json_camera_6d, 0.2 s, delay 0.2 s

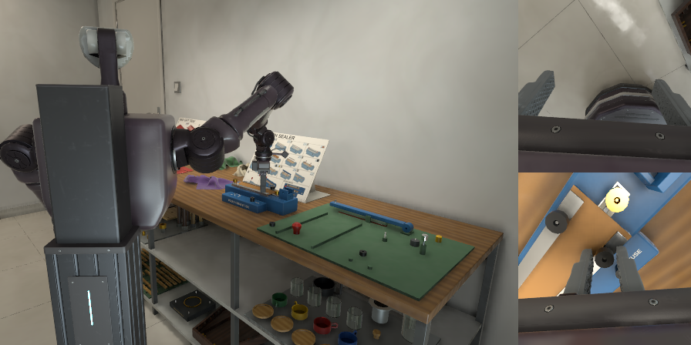R 16 65 1407, -2 97 23, 3 23 -97, 26. L -591 245 1449, -2 97 23, 100 0 7, 110. Base. Camera 1237, 2 -97 -23
{"right": {"position": [0.016, 0.065, 1.407], "rotation": [0.999, 0.009, 0.031, 0.028, 0.233, -0.972], "gripper": 0.026}, "left": {"position": [-0.591, 0.245, 1.449], "rotation": [-0.063, -0.233, 0.970, 0.998, 0.005, 0.066], "gripper": 0.110}, "base": [0.000, 0.000, 0.000]}

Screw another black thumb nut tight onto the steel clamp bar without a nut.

{"right": {"position": [0.015, 0.065, 1.407], "rotation": [0.993, -0.010, 0.120, 0.119, 0.231, -0.966], "gripper": 0.000}, "left": {"position": [-0.591, 0.246, 1.449], "rotation": [-0.064, -0.233, 0.970, 0.998, 0.006, 0.067], "gripper": 0.110}, "base": [0.000, 0.000, 0.000]}
